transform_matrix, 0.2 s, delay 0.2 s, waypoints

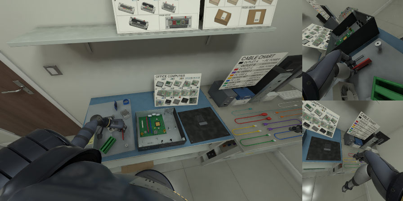R 410 -410 434, 0 0 -100, 100 0 0, 96, tips 15 -12 123, 21 106 124, 4 106 125, -13 107 122, -28 104 102. L 348 357 35, 6 -8 -99, -55 83 -10, 0, tips 15 -39 125, 24 -54 126, 6 -54 126, -10 -40 62, -21 -39 56. Base. Camera 122 28 788, 60 24 -76, 37 -93 0
right matrix: 0.000 1.000 0.000 0.410 1.000 0.000 0.000 -0.410 0.000 0.000 -1.000 0.434; gripper: 0.096; thumb: 0.015 -0.012 0.123; index: 0.021 0.106 0.124; middle: 0.004 0.106 0.125; ring: -0.013 0.107 0.122; little: -0.028 0.104 0.102
left matrix: -0.834 -0.549 0.055 0.348 -0.552 0.830 -0.083 0.357 0.000 -0.100 -0.995 0.035; gripper: 0.000; thumb: 0.015 -0.039 0.125; index: 0.024 -0.054 0.126; middle: 0.006 -0.054 0.126; ring: -0.010 -0.040 0.062; little: -0.021 -0.039 0.056
base: 0.000 0.000 0.000

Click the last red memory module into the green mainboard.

left matrix: -0.839 -0.540 0.064 0.349 -0.544 0.835 -0.086 0.353 -0.007 -0.107 -0.994 0.050; thumb: 0.017 -0.053 0.120; index: 0.022 -0.048 0.123; middle: 0.005 -0.045 0.122; ring: -0.010 -0.041 0.058; little: -0.021 -0.041 0.052
base: 0.000 0.000 0.001
